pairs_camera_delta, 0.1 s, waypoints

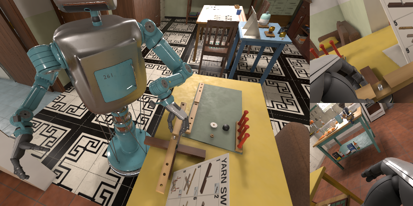R -482 242 602, 86 51 -8, -50 79 -36, 96, tips 15 -12 123, 21 106 124, 4 106 125. L 100 130 692, -6 92 38, -95 -17 26, 24, tips 15 -26 124, 21 -65 126, 4 -66 125. Base. Camera 678, -4 -72 -69

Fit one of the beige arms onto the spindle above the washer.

R: position x=+0 y=+0 z=+0 | L: position x=+0 y=+3 z=+3 rotation rx=-0.1 ry=+0.0 rz=+0.0 grip=-15 thumb thumb_x=+3 thumb_y=-29 thumb_z=-10 index index_x=-1 index_y=+21 index_z=-7 middle middle_x=+0 middle_y=+7 middle_z=-3 | base forward=+0 left=+0 turn_left=+0.0
